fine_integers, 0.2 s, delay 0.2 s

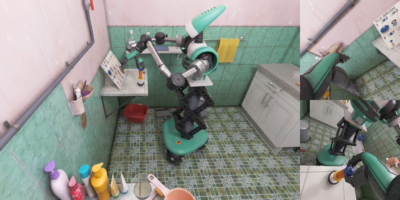R 492 -170 1010, -2 -1 -100, -87 49 1, 27, tips 15 27 124, 24 69 125, 6 70 124, -10 43 57, -22 42 52. L 538 203 1195, 0 0 -100, -100 0 0, 96, tips 15 12 123, 21 -106 124, 4 -106 125, -13 -107 122, -28 -104 102. Base. Camera 435 1240 1660, -2 -81 -59, -100 2 1
49213,-17021,101011,15813,-26893,36,2707,1496,2717,12365,2363,6851,12485,553,6997,12445,-997,4268,5675,-2198,4185,5167,53766,20329,119532,22187,-22191,-19,9600,1511,1201,12308,2106,-10567,12423,401,-10620,12530,-1251,-10691,12154,-2811,-10438,10221,0,0,0

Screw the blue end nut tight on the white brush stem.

49114,-17201,100967,1493,-31212,-265,1217,1771,4736,11778,2254,5825,12289,574,5877,12164,-1001,4228,5647,-2176,4185,5110,53772,20328,119510,22193,-22191,-31,9600,1511,1201,12308,2107,-10567,12423,401,-10620,12530,-1251,-10691,12154,-2811,-10438,10221,-18,-16,0
